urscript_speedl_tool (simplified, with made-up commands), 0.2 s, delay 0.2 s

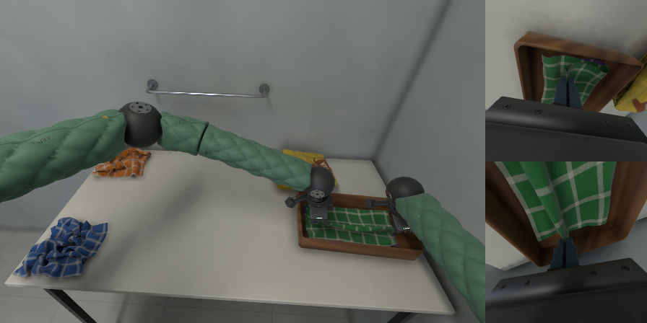R 528 677 484, 36 93 12, 11 -17 98, 3. L 266 675 514, 22 97 14, 11 -16 98, 2. Base. Camera 745, 1 64 77, 100 -2 0

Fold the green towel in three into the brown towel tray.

right: speedl(in_tool([0.013, -0.053, 0.032, 0.06, 0.00, -0.02]), a=5)
right: rq_move(242)
left: speedl(in_tool([0.008, -0.053, 0.032, 0.08, 0.01, -0.02]), a=5)
left: rq_move(254)
set_base([0.000, 0.000, 0.00])
